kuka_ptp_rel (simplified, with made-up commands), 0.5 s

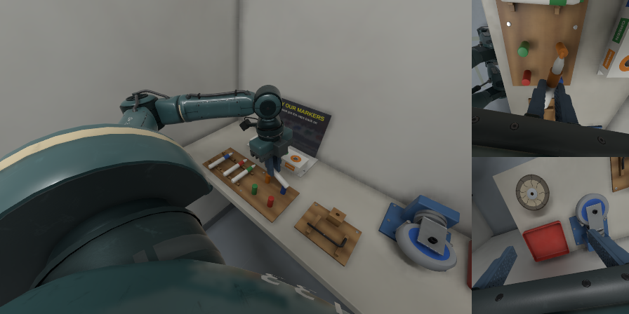R joints 115 37 -100 83 -71 98 -135, 508 -204 266, 0 0 -100, 0 100 0, 110. L joints 59 71 -56 120 86 -86 -49, 400 283 102, 11 -17 -98, 99 -8 13, 15. Torso joints 348. Base. Head 51 41. Camera 82 66 477, 47 59 -66, 78 -62 0

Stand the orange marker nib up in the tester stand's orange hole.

L: PTP_REL {A1 7.06, A2 -7.11, A3 -2.44, A4 3.56, A5 -13.30, A6 -12.38, A7 -3.13}
L: GRIP(0.0)
